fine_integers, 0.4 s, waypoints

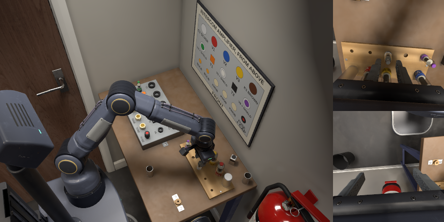R 329 -301 222, 1 0 -100, -3 100 0, 110. L 528 43 87, 1 0 -100, -3 100 0, 33. Camera 166 -464 1224, 23 56 -80, 92 -39 0
32930,-30073,22175,-433,31362,77,11000,52808,4337,8654,-418,31356,64,3311

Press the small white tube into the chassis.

32955,-30074,22166,-434,31365,75,11000,52827,4292,4901,-417,31359,67,3311
